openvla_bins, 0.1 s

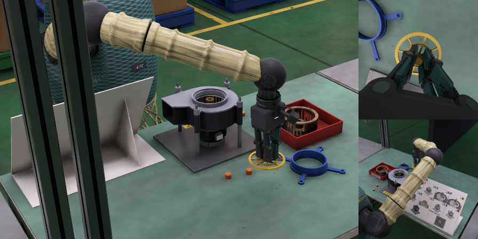R 240 89 1627, 4 88 48, -74 35 -57, 13. Base. Camera 987, -4 -87 -49

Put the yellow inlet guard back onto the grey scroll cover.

120 110 131 129 129 129 17 128 128 128
